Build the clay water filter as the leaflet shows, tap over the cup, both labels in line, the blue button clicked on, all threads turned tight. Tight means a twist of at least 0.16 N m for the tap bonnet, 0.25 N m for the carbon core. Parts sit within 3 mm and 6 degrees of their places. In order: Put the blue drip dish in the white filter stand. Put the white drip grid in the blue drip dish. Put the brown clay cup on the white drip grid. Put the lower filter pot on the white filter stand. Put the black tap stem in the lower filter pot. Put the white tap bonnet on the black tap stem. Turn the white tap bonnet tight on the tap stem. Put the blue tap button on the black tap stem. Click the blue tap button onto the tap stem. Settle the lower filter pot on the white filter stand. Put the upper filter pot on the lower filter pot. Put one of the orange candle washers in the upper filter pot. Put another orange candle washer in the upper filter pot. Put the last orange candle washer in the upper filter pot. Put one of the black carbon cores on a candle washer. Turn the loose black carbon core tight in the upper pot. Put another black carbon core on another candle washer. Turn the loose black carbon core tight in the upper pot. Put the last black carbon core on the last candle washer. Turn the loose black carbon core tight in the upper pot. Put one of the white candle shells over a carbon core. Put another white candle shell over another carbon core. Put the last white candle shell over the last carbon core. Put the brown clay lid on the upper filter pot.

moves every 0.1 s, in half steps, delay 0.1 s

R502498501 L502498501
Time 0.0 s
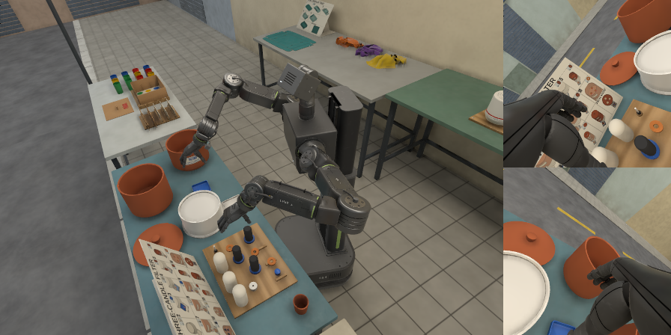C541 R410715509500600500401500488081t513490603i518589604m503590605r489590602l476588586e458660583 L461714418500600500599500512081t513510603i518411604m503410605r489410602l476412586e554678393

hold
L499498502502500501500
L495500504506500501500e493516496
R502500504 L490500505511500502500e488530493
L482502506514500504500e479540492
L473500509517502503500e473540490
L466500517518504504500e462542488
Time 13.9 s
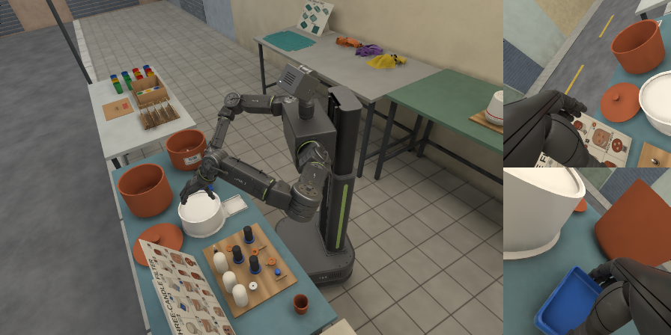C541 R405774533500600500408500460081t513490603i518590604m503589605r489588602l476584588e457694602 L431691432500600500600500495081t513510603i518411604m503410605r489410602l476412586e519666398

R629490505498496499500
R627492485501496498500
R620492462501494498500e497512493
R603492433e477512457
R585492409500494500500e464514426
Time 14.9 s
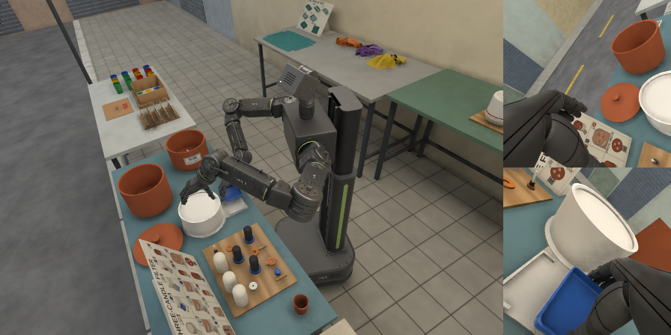C541 R444770510500600500411500455081t512489603i518589604m503588605r490588602l476584588e453698591 L431691432500600500600500495081t513510603i518411604m503410605r489410602l476412586e519666398

R514518455i499493502m501495501
R508518479t500518504
Rt500517504i499494502
hold
Rt500520504i500494502m500495500
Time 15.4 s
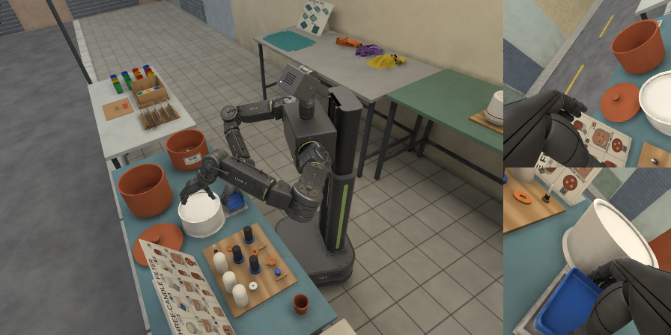C541 R447772500500600500411500454081t512489603i518588604m504588606r490588602l476584588e452701580 L431691432500600500600500495081t513510603i518411604m503410605r489410602l476412586e519666398

hold
Ri500493502
Rr500496501
Rm500494501
R501498503
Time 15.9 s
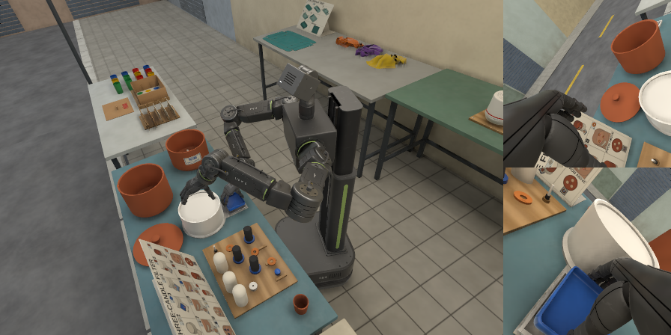C541 R447772500500600500411500454081t513490603i518589604m504588605r490588602l476584588e452701580 L431691432500600500600500495081t513510603i518411604m503410605r489410602l476412586e519667398

hold
hold
R500504504499498494500
R500510504497496489500
R500514504497496489500
R500514504496498491500
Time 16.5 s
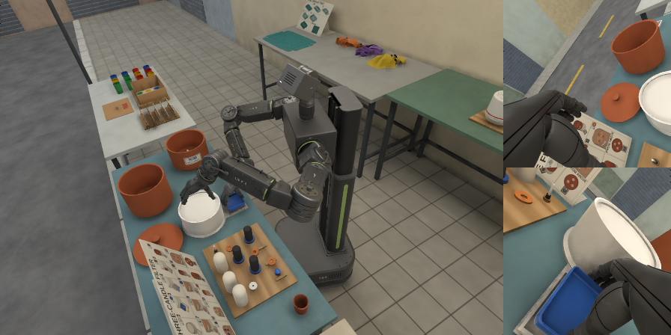C541 R447773500503600499412502453081t513490603i518590604m503589605r489588602l476584588e452701581 L431691432500600500600500495081t513510603i518411604m503410605r489410602l476412586e519667398

R501510503
R501508503499500497500
R498504503
R495502504
R498502503501500503500
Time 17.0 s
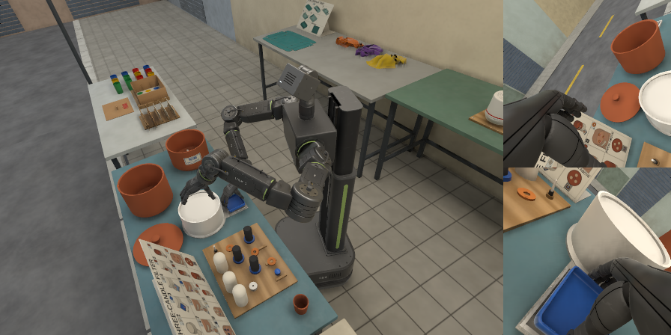C541 R447775500507600498412506452081t513490603i518590604m503589605r489588602l476584588e452703583 L431691432500600500600500495081t513510603i518411604m503410605r489410602l476412586e519667398

R501504503501500506500t498518503
R503506502502500508500
R504508500502500508500
R506508499502500508500
R506508499503500507500
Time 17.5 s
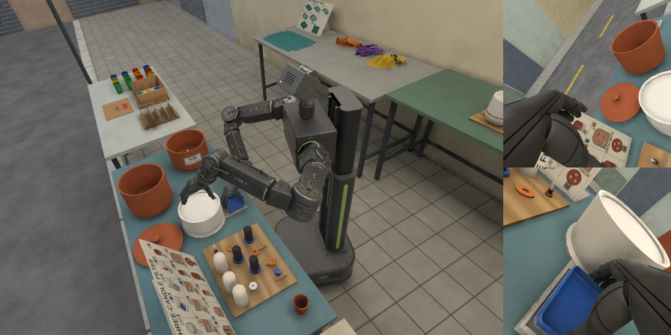C541 R446776501503600499412503452081t513490603i518590604m503588605r489588602l476584588e452704582 L431691432500600500600500495081t513510603i518411604m503410605r489410602l476412586e519667398

hold
hold
R503504502
hold
Rt497518503r501495501
